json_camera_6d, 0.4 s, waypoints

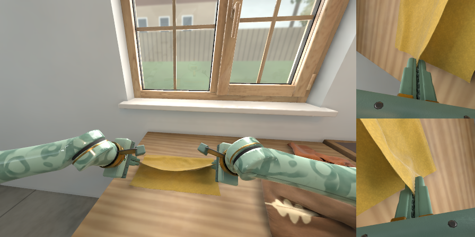R 138 176 443, -7 43 90, 20 -88 44, 2. L -161 165 453, 19 45 87, -10 89 -44, 2. Base. Head 9 23. Camera 1165, 0 -92 -39
{"right": {"position": [0.138, 0.176, 0.443], "rotation": [-0.978, -0.207, 0.021, 0.195, -0.879, 0.436], "gripper": 0.002}, "left": {"position": [-0.161, 0.165, 0.453], "rotation": [0.976, 0.004, -0.217, -0.102, 0.891, -0.442], "gripper": 0.002}, "base": [0.000, 0.000, 0.000], "head": [0.150, 0.399]}

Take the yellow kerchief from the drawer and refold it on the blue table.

{"right": {"position": [0.138, 0.181, 0.440], "rotation": [-0.982, -0.188, 0.014, 0.176, -0.886, 0.429], "gripper": 0.001}, "left": {"position": [-0.162, 0.172, 0.450], "rotation": [0.976, 0.006, -0.217, -0.102, 0.895, -0.435], "gripper": 0.000}, "base": [0.000, 0.000, 0.000], "head": [0.149, 0.400]}
